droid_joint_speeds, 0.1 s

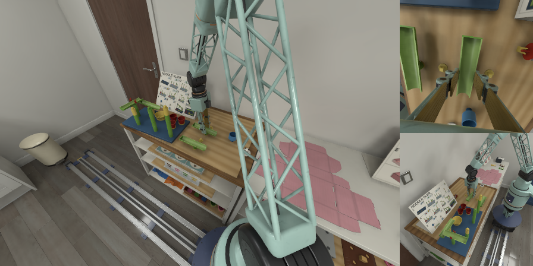R joints 4 36 110 -12 43 -34, 696 -92 63, -15 -13 -98, 64 -77 1, 42. Torso joints 31. Base. Head -20 43. Camera 58 182 666, 69 -25 -68, -34 -94 0

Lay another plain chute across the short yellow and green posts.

[0.01, -0.09, -0.04, 0.03, 0.12, -0.05, 0.79, 0.000, 0.000, 0.000, 0.00, 0.00, 0.00]
